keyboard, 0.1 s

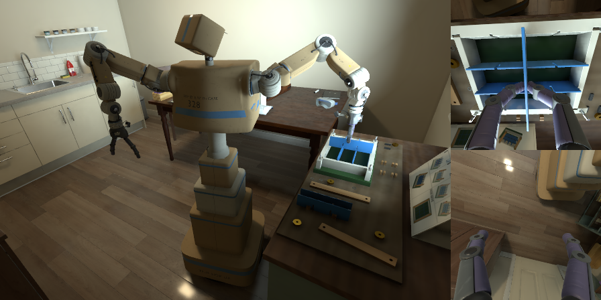R -520 565 1006, 0 100 0, 95 0 -30, 126, tips 0 -74 146, 0 74 147. L 575 577 1053, 1 100 -3, 53 2 85, 0, tips 0 8 145, 0 -7 146. Base. Camera 713, -3 49 87, 100 6 0

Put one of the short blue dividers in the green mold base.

L> f1
